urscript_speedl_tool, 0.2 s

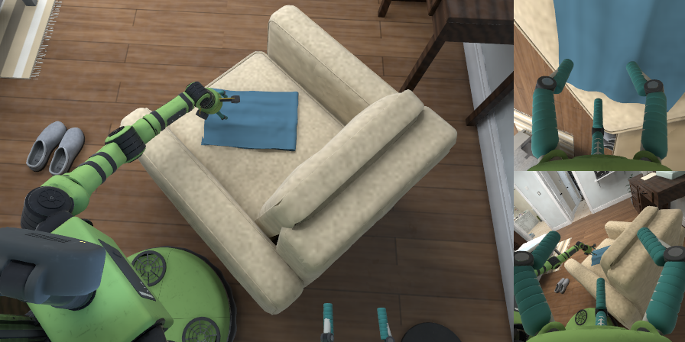R 148 694 34, 2 7 100, 99 -15 -1, 102. L -135 1276 765, 22 91 34, 49 20 -85, 77. Camera 1782, 0 93 37, 100 0 0

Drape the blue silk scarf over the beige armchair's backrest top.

speedl(in_tool([-0.076, -0.012, 0.006, 0.00, 0.00, 0.00]), a=5) # right
rq_move(0) # right
speedl(in_tool([-0.031, 0.015, 0.072, 0.00, 0.00, 0.00]), a=5) # left
rq_move(63) # left
